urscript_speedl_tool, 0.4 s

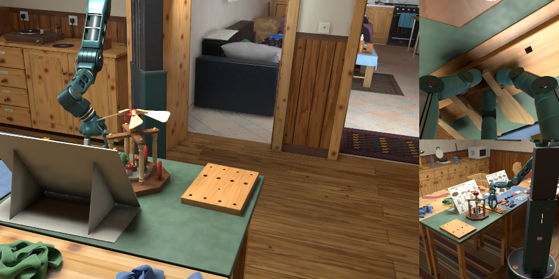R -399 681 1427, 0 100 0, -97 0 -24, 22, tips 0 -19 152, 16 9 152, -17 10 152. Base. Camera 1502, 2 38 92, 100 -5 0

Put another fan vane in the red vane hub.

speedl(in_tool([-0.001, 0.000, 0.001, 0.00, 0.00, 0.00]), a=5)
rq_move(255)
set_thumb([0.000, 0.008, -0.002])
set_index([-0.004, -0.004, -0.002])
set_middle([0.006, -0.005, -0.002])
set_base([0.000, 0.000, 0.000])
